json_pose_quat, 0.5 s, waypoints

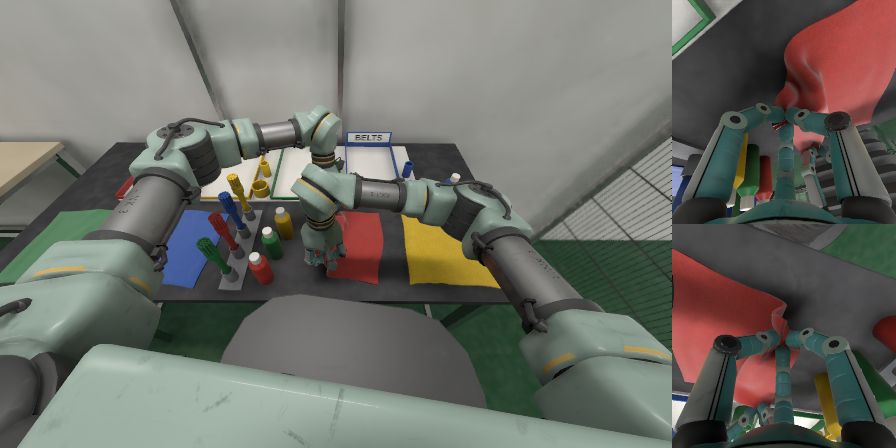R 383 83 872, 0 0 -100, 11 99 0, 7, tips 0 -14 144, 9 5 143, -9 4 142. L 525 100 882, -25 -6 -97, 15 -99 2, 5, tips 0 11 143, 9 -3 142, -11 -3 143. Base. Head 8 52. Camera 101 12 1384, 61 9 -79, 14 -99 0
{"right": {"position": [0.383, 0.083, 0.872], "rotation": [0.000, 0.057, 0.998, -0.001], "gripper": 0.007, "thumb": [0.000, -0.014, 0.144], "index": [0.009, 0.005, 0.143], "middle": [-0.009, 0.004, 0.142]}, "left": {"position": [0.525, 0.100, 0.882], "rotation": [0.021, 0.989, 0.073, -0.128], "gripper": 0.005, "thumb": [0.000, 0.011, 0.143], "index": [0.009, -0.003, 0.142], "middle": [-0.011, -0.003, 0.143]}, "base": [0.000, 0.000, 0.000], "head": [0.141, 0.908]}

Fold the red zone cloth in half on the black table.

{"right": {"position": [0.380, 0.110, 0.850], "rotation": [0.001, 0.057, 0.998, 0.000], "thumb": [0.000, 0.006, 0.133], "index": [-0.012, -0.007, 0.127], "middle": [0.013, -0.007, 0.126]}, "left": {"position": [0.520, 0.140, 0.853], "gripper": 0.010, "thumb": [0.000, -0.007, 0.132], "index": [-0.014, 0.007, 0.126], "middle": [0.015, 0.009, 0.125]}}
